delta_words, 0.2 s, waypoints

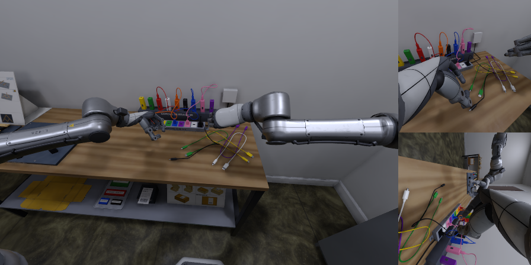R 70 370 463, -20 65 73, -97 -1 -25, 13, tips 15 29 134, 16 71 135, 6 47 81, -11 43 71. L -156 412 442, 59 79 -18, -28 -1 -96, 10, tips 17 -32 122, 18 -70 124, 7 -47 80, -11 -43 72. Base. Head 4 42. Camera 558, 0 67 74, 100 0 0

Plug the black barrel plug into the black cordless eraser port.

R right 13 down 1 away 3 tipnear 1 ccw 1 tipright 1 open 1t500500500i499501500m500500500r500500500 L right 3 down 12 near 5 tipaway 2 ccw 6 tipleft 9 close 1t500500500i500500500m500500500r500500500 B500500500 E500500
